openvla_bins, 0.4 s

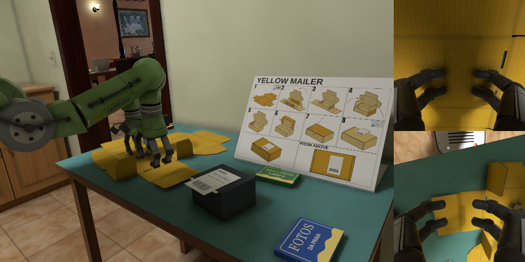R -127 88 823, -2 91 41, -59 -33 73, 43, tips 18 -30 131, 18 30 131, -18 30 131, -18 -30 131. L -219 96 1063, 9 95 29, -59 -19 79, 44, tips 18 30 131, 18 -30 131, -18 -30 131, -18 30 130. Base. Camera 388, -8 -95 -29

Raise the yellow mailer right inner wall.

159 138 119 128 128 128 88 128 128 128 128 128 128 128 128 128 128 128 128 128 128 128 128 128 128 100 128 128 128 128 128 128 128 128 128 128 128 128 128 128 128
